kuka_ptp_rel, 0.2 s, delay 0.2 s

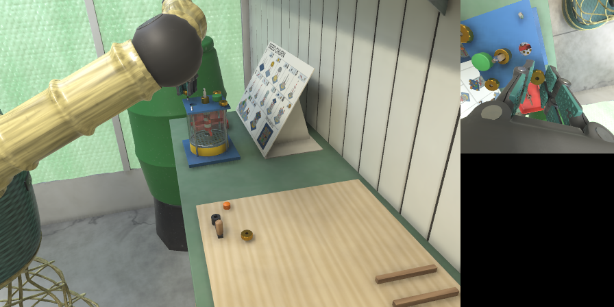R joints 114 11 86 92 -66 -90 -153, 660 182 208, -1 0 -100, -79 61 1, 22. Torso joints 527. Base. Camera 445 -900 555, 26 84 -47, 94 -33 -6

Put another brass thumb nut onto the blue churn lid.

PTP_REL {A1 -0.13, A2 -0.10, A3 -0.13, A4 0.13, A5 -0.28, A6 0.20, A7 -1.13}
GRIP(12.7)
